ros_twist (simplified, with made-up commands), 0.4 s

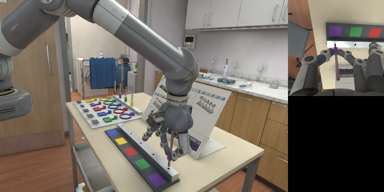R 396 -585 97, 6 5 -100, 26 96 6, 7, tips 0 -17 175, 30 107 171, 0 13 176, -30 107 171. Base. Camera -36 -833 431, 72 63 -29, 67 -74 5

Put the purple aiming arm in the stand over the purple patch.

twist: {linear: {x: -0.002, y: 0.001, z: -0.023}, angular: {x: -0.01, y: 0.00, z: 0.00}}
gripper: {position: 0.000}
thumb: {thumb_x: 0.000, thumb_y: 0.000, thumb_z: 0.000}
index: {index_x: 0.000, index_y: 0.000, index_z: 0.000}
middle: {middle_x: 0.000, middle_y: 0.000, middle_z: 0.000}
ring: {ring_x: 0.000, ring_y: 0.000, ring_z: 0.000}
cmd_vel: {linear: {x: 0.000, y: 0.000}, angular: {z: 0.000}}
